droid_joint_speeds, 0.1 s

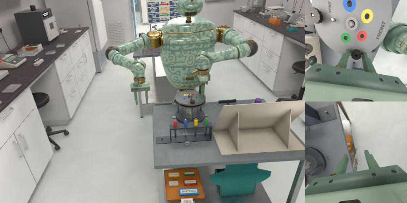R joints 80 69 -79 111 101 -93 71, 480 -348 146, 20 0 -98, 0 -100 0, 50. L joints 96 17 -95 102 118 -103 24, 432 22 160, 0 0 -100, -100 5 0, 38. Torso joints 311. Base. Camera 1685 -284 821, -87 0 -49, 4 100 -7

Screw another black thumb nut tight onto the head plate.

[0.00, 0.00, 0.00, 0.01, 0.00, -0.01, 0.01, 0.55, 0.28, 0.00, -0.31, 0.06, 0.01, 0.43, 1.96, 0.66, 0.000, 0.000, 0.000, 0.00]
